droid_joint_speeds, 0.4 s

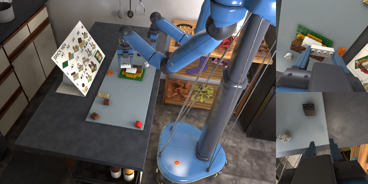R joints 20 -3 117 0 -113 -20, 383 -324 987, 0 0 -100, 0 -100 0, 41. L joints -31 27 82 0 -109 136, 521 -44 1024, 0 1 -100, 97 26 1, 62. Torso joints 820. Base. Camera 251 1058 1910, 12 -70 -71, -98 -19 2

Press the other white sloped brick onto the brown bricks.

[0.00, 0.00, 0.00, 0.00, 0.00, 0.00, 0.56, -0.34, 0.08, -0.22, 0.00, 0.14, -0.25, 0.44, 0.000, 0.000, 0.000, 0.000]
